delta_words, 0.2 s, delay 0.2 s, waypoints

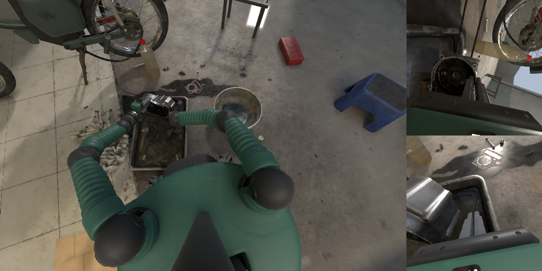R -153 993 543, -4 81 58, 100 3 4, 5. L -333 883 575, 29 39 87, 10 -92 38, 8. Base. Head -17 69. Camera 1014, 0 93 36, 100 0 0

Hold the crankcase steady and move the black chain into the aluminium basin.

R left 1 up 9 away 29 tipaway 10 ccw 5 tipright 1 close 5 L left 1 tipleft 1 close 8 B500500500
